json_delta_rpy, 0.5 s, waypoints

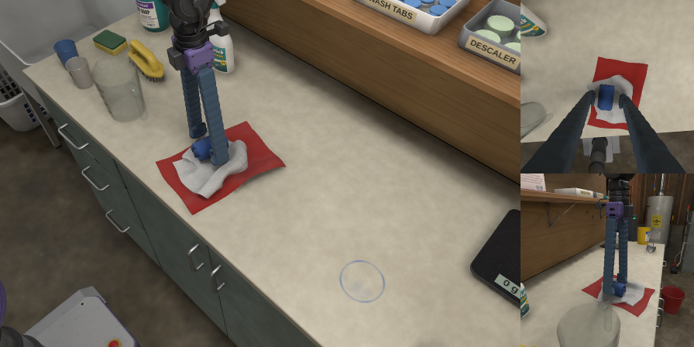R 703 -147 60, 1 0 -100, -20 -98 0, 82. Camera 277 -747 882, 43 42 -80, 69 -72 -1

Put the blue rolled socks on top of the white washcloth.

{"arm": {"position": {"x": -12.9, "y": -9.4, "z": 107.2}, "rotation": {"roll": 0.0, "pitch": 0.4, "yaw": 0.1}, "grip": 0.55}}
